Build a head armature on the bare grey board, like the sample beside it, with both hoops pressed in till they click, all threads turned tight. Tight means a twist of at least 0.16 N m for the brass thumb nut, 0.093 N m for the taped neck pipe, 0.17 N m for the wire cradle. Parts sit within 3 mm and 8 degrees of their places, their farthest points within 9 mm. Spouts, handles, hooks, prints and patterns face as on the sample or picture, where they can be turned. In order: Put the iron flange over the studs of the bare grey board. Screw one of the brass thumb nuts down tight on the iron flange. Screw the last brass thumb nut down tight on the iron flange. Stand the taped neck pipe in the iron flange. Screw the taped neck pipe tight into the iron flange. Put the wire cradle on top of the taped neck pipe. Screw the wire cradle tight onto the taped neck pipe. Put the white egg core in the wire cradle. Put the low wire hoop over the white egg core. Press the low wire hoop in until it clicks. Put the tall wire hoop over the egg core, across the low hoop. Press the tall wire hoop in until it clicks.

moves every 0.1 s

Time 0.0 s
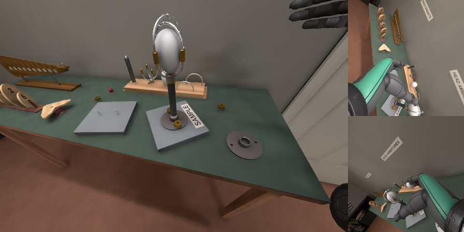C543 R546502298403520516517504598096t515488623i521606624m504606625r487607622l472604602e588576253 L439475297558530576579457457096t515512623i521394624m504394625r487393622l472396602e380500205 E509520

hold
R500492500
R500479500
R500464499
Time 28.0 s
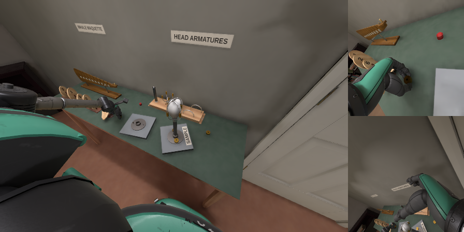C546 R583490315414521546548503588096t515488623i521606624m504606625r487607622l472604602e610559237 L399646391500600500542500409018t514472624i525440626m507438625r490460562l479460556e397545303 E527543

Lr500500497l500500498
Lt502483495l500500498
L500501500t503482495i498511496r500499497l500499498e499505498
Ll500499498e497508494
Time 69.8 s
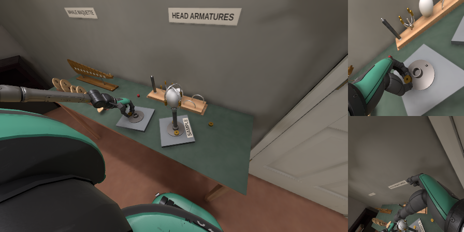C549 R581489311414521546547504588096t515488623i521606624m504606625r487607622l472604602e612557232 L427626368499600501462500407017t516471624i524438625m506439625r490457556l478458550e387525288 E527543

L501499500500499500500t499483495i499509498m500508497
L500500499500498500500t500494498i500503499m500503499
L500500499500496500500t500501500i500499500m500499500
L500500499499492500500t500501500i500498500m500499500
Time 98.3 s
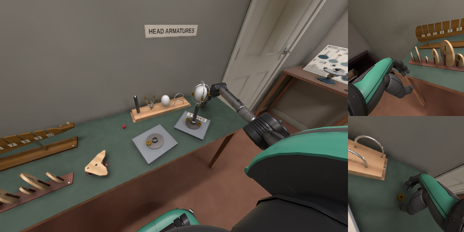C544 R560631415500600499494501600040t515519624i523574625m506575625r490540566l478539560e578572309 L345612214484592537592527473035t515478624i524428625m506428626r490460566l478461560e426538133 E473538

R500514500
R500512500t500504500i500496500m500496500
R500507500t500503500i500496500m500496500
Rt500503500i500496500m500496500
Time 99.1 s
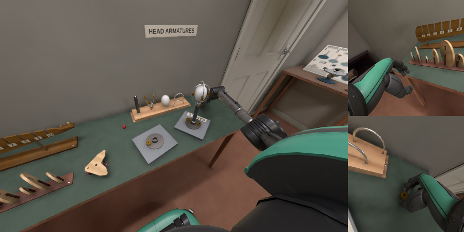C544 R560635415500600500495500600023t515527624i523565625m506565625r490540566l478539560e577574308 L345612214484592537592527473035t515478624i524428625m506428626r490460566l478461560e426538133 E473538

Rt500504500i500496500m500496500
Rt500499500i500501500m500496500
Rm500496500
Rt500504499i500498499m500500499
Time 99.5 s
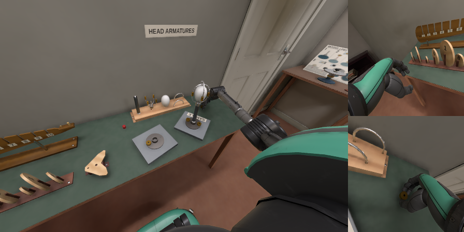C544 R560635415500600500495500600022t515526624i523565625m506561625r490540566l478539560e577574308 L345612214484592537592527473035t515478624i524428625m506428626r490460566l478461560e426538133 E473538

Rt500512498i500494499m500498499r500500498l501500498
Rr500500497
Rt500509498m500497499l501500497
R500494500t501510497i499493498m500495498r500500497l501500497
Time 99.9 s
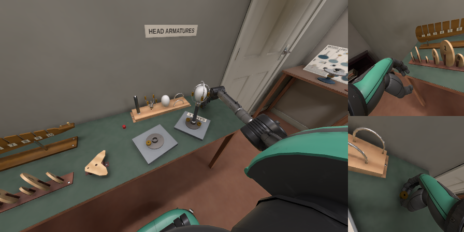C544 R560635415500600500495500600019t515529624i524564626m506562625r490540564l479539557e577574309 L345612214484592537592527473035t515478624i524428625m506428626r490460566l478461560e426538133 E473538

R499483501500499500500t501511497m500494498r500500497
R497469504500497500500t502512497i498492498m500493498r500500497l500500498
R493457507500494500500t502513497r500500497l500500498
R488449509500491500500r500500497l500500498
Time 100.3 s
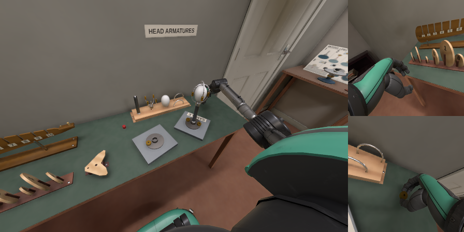C544 R559622417500600500489500599018t516529624i524563626m506561625r490540560l479540555e578571310 L345612214484592537592527473035t515478624i524428625m506428626r490460566l478461560e426538133 E473538

R483446508500489500500t501514496l500501498
R477448503500489500500i499492497m500494497r500501498l500501498e498482510
R472450498500489500500r500501498l500501498
R468454491500489500500t501515496i499491497
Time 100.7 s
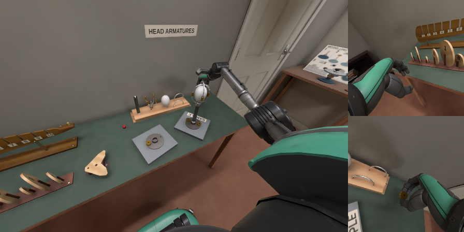C544 R549602418501600500474500597018t516529624i524563625m506561625r491540558l479541552e577564313 L345612214484592537592527473035t515478624i524428625m506428626r490460566l478461560e426538133 E473538

R464458485500489501500t501516495r499501499l500501499
R461465479500490501500t501517495m500493497l500501499
R459471474499490500500i498491497r499501499
R458478470499490500500t501517495r500502499
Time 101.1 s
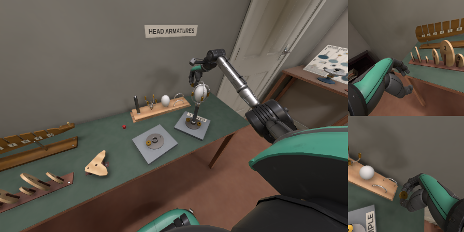C544 R533588409501600500461500592018t516529624i524563625m507561625r490541557l478542551e578563314 L345612214484592537592527473035t515478624i524428625m506428626r490460566l478461560e426538133 E473538

R457483466500490500500m499493497
R458490463500491500500
R459495460499491500500
R460502459499491501500e504508495
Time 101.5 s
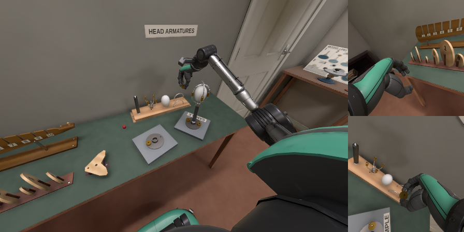C544 R517584394501600501449500586018t515529624i523563625m506561625r490543556l478542551e578566312 L345612214484592537592527473035t515478624i524428625m506428626r490460566l478461560e426538133 E473538

R462507457499491501500
R465512456499492501500
R468517456500492500500
R471522456500492500500
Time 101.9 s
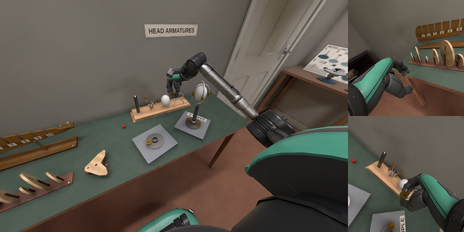C544 R503590377500600501440499580018t515529624i523563625m506561625r490543556l478542551e580570309 L345612214484592537592527473035t515478624i524428625m506428626r490460566l478461560e426538133 E473538

R474526456499492500500
R477529457499492501500
R480533457499492500500
R484536459500493500500
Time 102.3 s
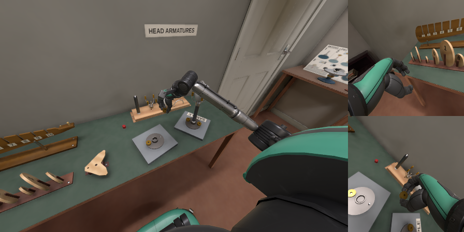C544 R494602359500600500432500573018t515529624i523563625m506561625r490543556l478542551e583576304 L345612214484592537592527473035t515478624i524428625m506428626r490460566l478461560e426538133 E473538

R487538460500493500500
R490540462500494500500
R492540465500494500500
R494536474499495501500
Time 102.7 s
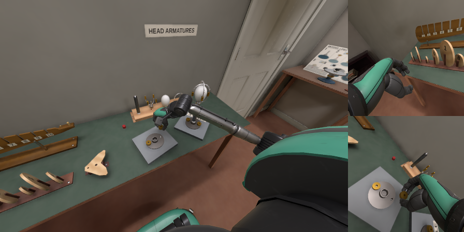C544 R490617344500600501426499567018t515529624i523563625m506561625r490543556l478542551e586581297 L345612214484592537592527473035t515478624i524428625m506428626r490460566l478461560e426538133 E473538

R497529485
R499519495
R500509498500500500500
hold
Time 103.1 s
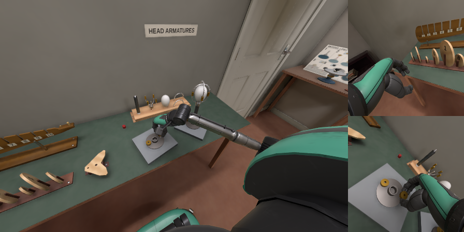C544 R489624342499600500425499566018t515529624i523563625m506561625r490543556l478542551e587583294 L345612214484592537592527473035t515478624i524428625m506428626r490460566l478461560e426538133 E473538

hold
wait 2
R501502501
R502505501
R502507500
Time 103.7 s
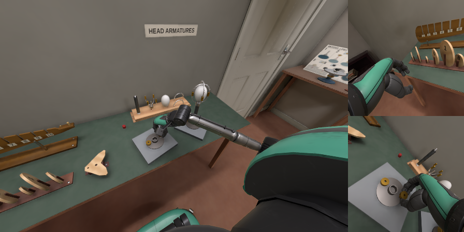C544 R490625342499600500425499566018t515529624i523563625m506561625r490543556l478542551e587583294 L345612214484592537592527473035t515478624i524428625m506428626r490460566l478461560e426538133 E473538

R501506500
R500506500
R500506500500502500500
R500504500500508500500
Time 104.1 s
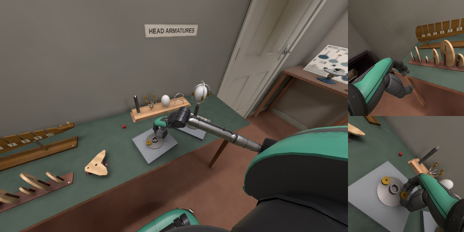C544 R490628342499600500426499567018t516529624i524563625m506561625r490543556l478542551e587584293 L345612214484592537592527473035t515478624i524428625m506428626r490460566l478461560e426538133 E473538

R501501500501517499500
R501501499500528499500
R501501499500536500500
R501501499500536500500
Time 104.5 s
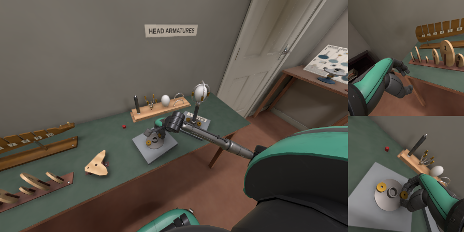C544 R490627342499600501457499590018t515529624i524563625m506561625r490543556l478542551e582590290 L345612214484592537592527473035t515478624i524428625m506428626r490460566l478461560e426538133 E473538

R501501499501530499500e476515494
R500501500500518499500
R500501500500508500500
R501501500500502500500
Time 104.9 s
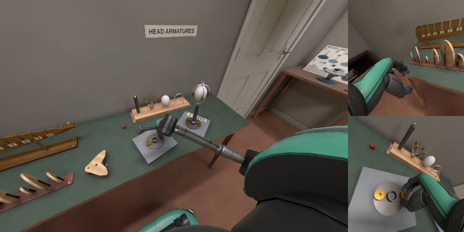C544 R490628342500600501478499597018t515529624i524563625m506561625r490543556l478542551e575594288 L345613214484592537592527473035t515478624i524428625m506428626r490460566l478461560e426538133 E473538

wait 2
Rt500508498i499495499m500497499
R501501500500499500500t500501500i500500501m500499500
R500501501499488499500t500499500i500501500m500501500
R500502501499475499500t500498500i500502500m500502500
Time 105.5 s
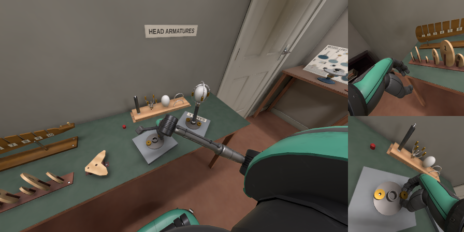C544 R490628342500600501473499596020t515528625i524564626m506562625r490543556l478542551e576594289 L345612214484592537592527473035t515478624i524428625m506428626r490460566l478461560e426538133 E473538

R499502501499468499500t500498500i500502499m500502500
R500502500499469500500t500498500i500503500m500503500
R502500496500480500500t500495500i500506500m500508500r500500503l500499503
R506499493500491501500t500496500i500505500r500499504
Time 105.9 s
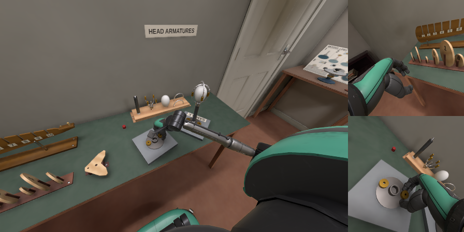C544 R490629341502600500438501579027t515525624i524568625m506566625r490543557l478542551e584588291 L345612214484592537592527473035t515478624i524428625m506428626r490460566l478461560e426538133 E473538

R508499497r500497505l501498506
R511500504r500498505l500499503
R514500507m501500500r500500504l500500503
R516500504i499496500r500501503l500500502
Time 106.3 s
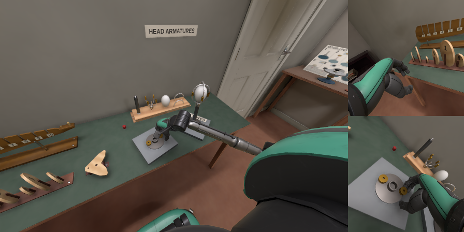C544 R494629342501600500437500577036t515522624i524575626m506571625r490540563l478540556e588585290 L345613214484592537592527473035t515478624i524428625m506428626r490460566l478461560e426538133 E473538

R517500498r500500502
R512500496i499495499r500500502
R491500510i500495499l501500501
R472500525i500497499r500500501
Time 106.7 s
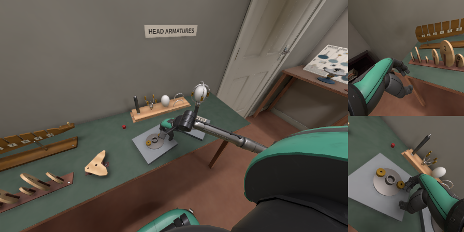C544 R497629343501600500437500578034t515522624i523570625m507572625r490541565l478540558e590584290 L344612214484592537592527473035t515478624i524428625m506428626r490460566l478461560e425538133 E473538

R472499520i501500500
R485499503i500501500l500499501
R494499489i500502501
R493499484
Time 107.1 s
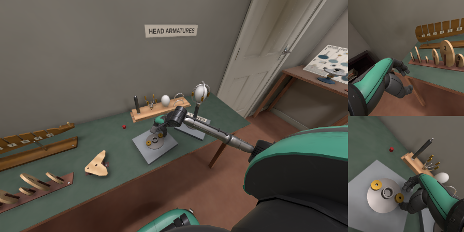C544 R490629347501600500437501578034t513522624i524570625m507572625r490541566l479539559e583587293 L345613214484592537592527473035t515478624i524428625m506428626r490460566l478461560e426538133 E473538

R487500487i500501500
R485500491t504502500
R499499491t505504500
R517499490
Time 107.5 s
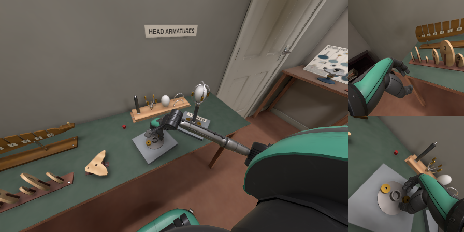C544 R486629342501600500437501578036t515520625i523571625m507572625r490541566l479539560e581589292 L345613214484592537592527473035t515478624i524428625m506428626r490460566l478461560e426538133 E473538

R524500496
R520500505t499500500e517489500
R515500507e513490502
R516500505i499496500
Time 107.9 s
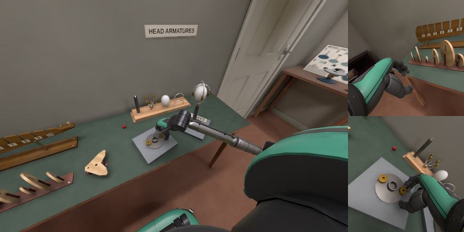C544 R494628342500600500437500578035t516523625i524575626m507572625r490541566l479539560e588585291 L345612214484592537592527473035t515478624i524428625m506428626r490460566l478461560e426538133 E473538

R516500498i499495500
R512500495i500495500
R491500510
R472500525i500497499
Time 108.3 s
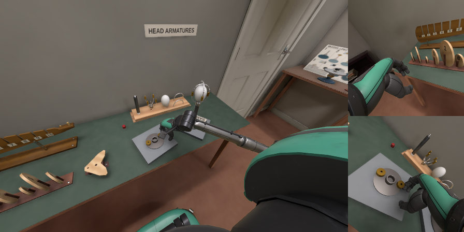C544 R497629343501600500437500578033t515523625i524570626m507572625r490541566l479539560e591583291 L344612214484592537592527473035t515478624i524428625m506428626r490460566l478461560e425538133 E473538

R471499520
R485499503i500501500
R494500489i500502500
R493500484
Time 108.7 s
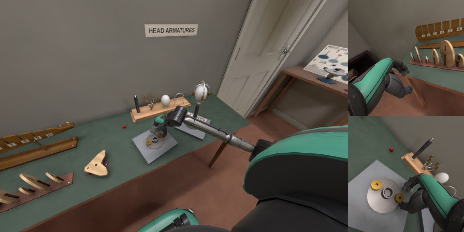C544 R490629346501600500437501578034t513522625i523570625m507572625r490541566l479539560e583587293 L345612214484592537592527473035t515478624i524428625m506428626r490460566l478461560e426538133 E473538

R487500487
R485499492t504502500i500501500
R499499492t505503499
R518500490t504506499
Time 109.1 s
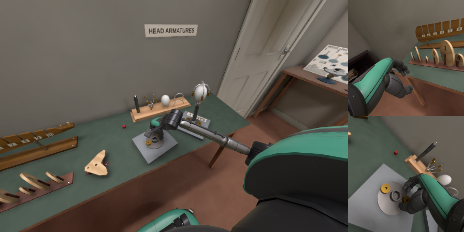C544 R486628342501600500437501578036t515520625i523571625m507572625r490541566l479539560e581589293 L345612214484592537592527473035t515478624i524428625m506428626r490460566l478461560e426538133 E473538

R525500496
R519500504t499500500
R515500507
R515500504i500496500
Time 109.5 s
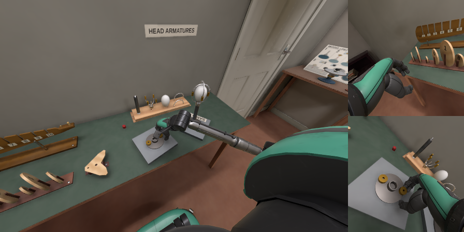C544 R494628342500600500437500578035t516523624i524575626m507572625r490541566l479539560e588585291 L345612214484592537592527473035t515478624i524428625m506428626r490460566l478461560e426538133 E473538

R516500498i499495500
R511500495i500495500
R492500510i500494499
R472500525
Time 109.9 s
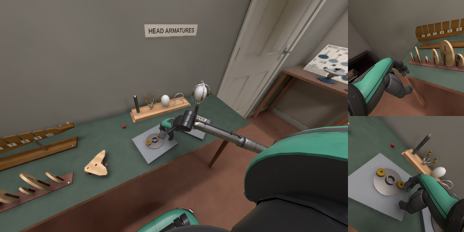C544 R497629343501600500437500578033t516523624i524570626m507572625r490541566l479539560e590583290 L344612214484592537592527473035t515478624i524428625m506428626r490460566l478461560e425538133 E473538

R472499520i500499500
R485499503i500502500
R494500489
R492500484i500502500
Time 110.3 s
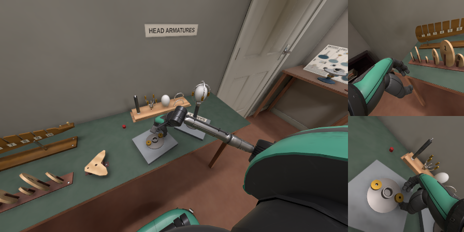C544 R490629346501600500437501578034t513522624i524570625m507572625r490541566l479539560e583587293 L345612214484592537592527473035t515478624i524428625m506428626r490460566l478461560e426538133 E473538

R486499487
R483499493
R487499498t504504500
hold
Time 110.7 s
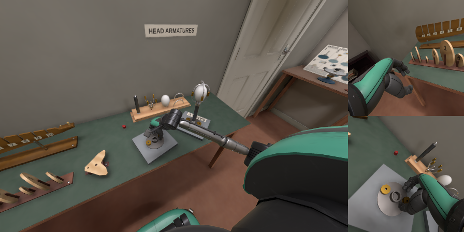C544 R485629342501600500437501578038t515518625i524571625m507572625r490541566l479539560e579589293 L345612214484592537592527473035t515478624i524428625m506428626r490460566l478461560e426538133 E473538

Rt502506500
Rt501506500
hold
R499500500t500506499
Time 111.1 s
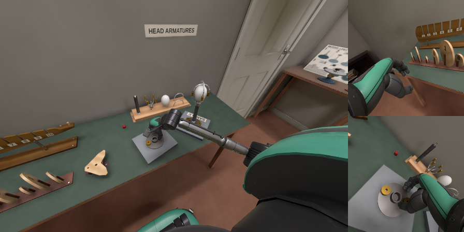C544 R484628342501600500437501578035t517521625i524571625m507572625r490541566l479539560e579589293 L345612214484592537592527473035t515478624i524428625m506428626r490460566l478461560e426538133 E473538

Rt499506499
hold
hold
R513500495t499506499
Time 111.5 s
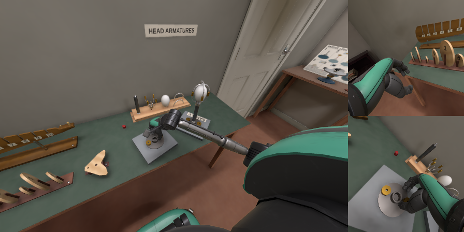C544 R484628342501600500437501578035t516522625i524571625m507572625r490541566l479539560e579589293 L345612214484592537592527473035t515478624i524428625m506428626r490460566l478461560e426538133 E473538

R524500491
R526500496e526486495
R518500504500499500500t499498500
R515500507t500496500
